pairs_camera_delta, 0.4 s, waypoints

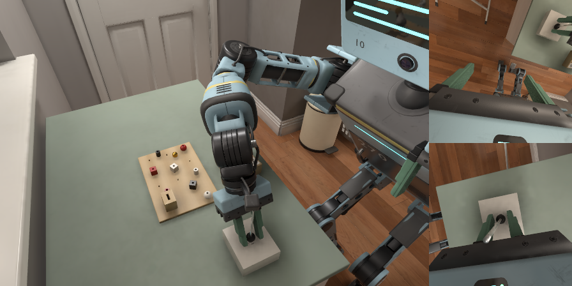R 79 200 609, 21 92 33, -90 31 -30, 28. L 303 102 378, 4 74 67, -48 -58 66, 110. Base. Camera 617, -3 -74 -67

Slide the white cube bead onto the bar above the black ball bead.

R: position x=-88 y=-84 z=+77 rotation rx=-0.3 ry=-6.4 rz=-5.9 | L: position x=+0 y=+0 z=+0 | base forward=+0 left=+0 turn_left=+0.0
